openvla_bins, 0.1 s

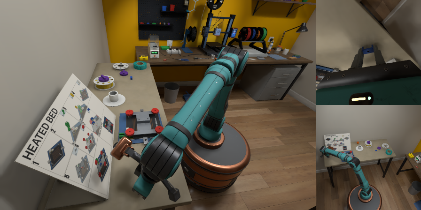R -51 281 510, -27 69 67, -46 52 -72, 30. Camera 563, 6 -79 -61

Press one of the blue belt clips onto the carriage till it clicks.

126 114 136 129 121 122 47
